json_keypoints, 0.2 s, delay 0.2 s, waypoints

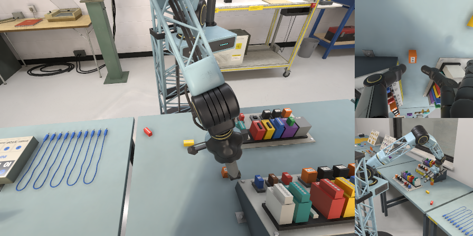R 737 -227 78, 4 31 -95, -94 34 7, 37, tips 0 -31 176, 30 125 156, 0 29 178, -30 125 156. Camera 964 -509 585, -67 30 -68, 44 90 -3
{"arm": {"points": [732.5, -264.4, 192.0, 763.6, -236.7, 75.9, 710.2, -217.4, 80.1], "thumb": [0.0, -31.4, 175.8], "index": [30.3, 125.1, 156.5], "middle": [0.0, 28.8, 177.7], "ring": [-30.3, 125.2, 156.3]}}

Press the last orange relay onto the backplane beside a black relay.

{"arm": {"points": [732.8, -266.3, 183.2, 764.4, -238.9, 67.1, 710.9, -219.5, 71.2], "thumb": [0.0, -30.9, 174.9], "index": [30.3, 125.1, 156.4], "middle": [0.0, 29.2, 177.8], "ring": [-30.3, 125.6, 155.8]}}
